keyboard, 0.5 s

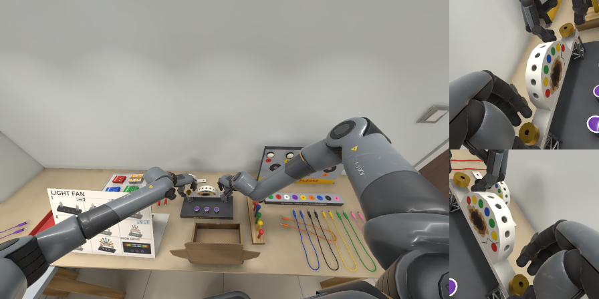R 5 664 419, -1 100 -1, -49 0 87, 37, tips 17 20 124, 26 74 124, 6 74 125, -13 40 66. L -183 666 423, -1 100 0, -68 -1 -73, 36, tips 17 -20 123, 26 -73 125, 6 -73 125, -13 -40 66. Base. Camera 782, 0 67 74, 100 0 0

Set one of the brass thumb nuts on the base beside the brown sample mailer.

R> f2 w1 e47 x1 L> f3 s1 e48 x1
